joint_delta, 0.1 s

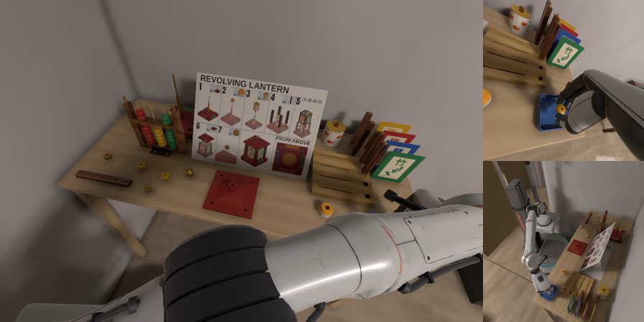R joints 73 50 57 14 51 -61, 380 -742 53, 0 0 -100, 76 -65 0, 19, tips 21 45 175, 34 87 178, 9 85 177, -15 61 79, -31 60 72. Torso joints 373. Camera 107 -293 622, 66 -1 -75, 2 -100 3

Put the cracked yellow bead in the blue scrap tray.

R500503497499501500485t501509498i499494498m500497499r500500500l501499500
